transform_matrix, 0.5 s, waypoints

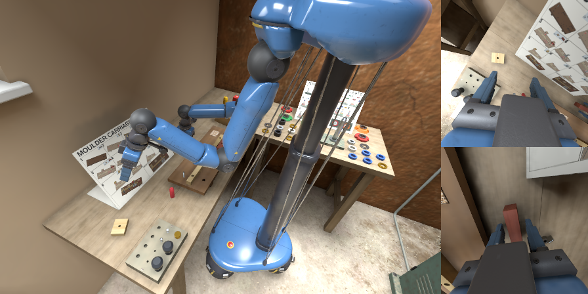R 504 -30 27, 0 0 -100, 100 9 0, 46. L 451 441 262, 34 15 -93, 40 -92 0, 72. Base. Camera -20 810 814, 26 -73 -63, -92 -40 8
right matrix: -0.090 0.996 -0.005 0.504 0.996 0.090 0.000 -0.030 0.000 -0.005 -1.000 0.027; gripper: 0.046
left matrix: 0.851 0.399 0.340 0.451 0.369 -0.917 0.152 0.441 0.373 -0.004 -0.928 0.262; gripper: 0.072
base: 0.000 0.000 0.000

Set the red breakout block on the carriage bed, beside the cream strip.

right matrix: -0.090 0.996 -0.004 0.503 0.996 0.090 0.000 -0.030 0.000 -0.004 -1.000 0.027; gripper: 0.004
